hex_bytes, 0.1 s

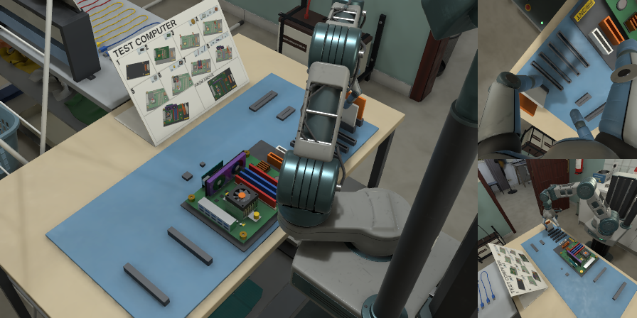R 263 911 1134, -1 100 0, -75 -1 67, 80, tips 0 -50 157, 124 0 138, 0 50 157, -124 0 138. Base. Camera 1070, 0 72 70, 100 -1 0

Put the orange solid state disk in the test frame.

6C67C18218008008007FA800800800800800800800800800800800800800800800
